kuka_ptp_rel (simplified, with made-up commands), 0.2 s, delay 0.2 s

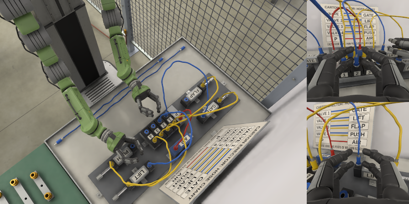R joints 8 15 7 62 113 -29 -10, 761 -189 114, 96 28 1, 28 -96 2, 22, tips 18 -20 147, 18 19 146, -18 18 146, -18 -18 146. L joints -26 -12 36 58 51 25 26, 654 2 111, 99 -14 6, -14 -99 -2, 19, tips 18 18 147, 18 -17 147, -18 -19 147, -18 18 147. Torso joints 748. Base. Camera 948 -293 1159, -29 28 -91, 67 74 1

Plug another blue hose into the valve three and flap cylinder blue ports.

R: PTP_REL {A1 0.99, A2 -5.89, A3 4.80, A4 4.19, A5 -9.56, A6 -2.23, A7 7.52}
R: GRIP(19.8)
R: SET_index({index_x 0.0, index_y -1.2, index_z 0.1})
R: SET_middle({middle_x 0.0, middle_y -1.2, middle_z 0.1})
L: PTP_REL {A1 2.67, A2 2.62, A3 -8.32, A4 8.57, A5 -23.90, A6 -6.94, A7 21.60}
L: GRIP(19.6)
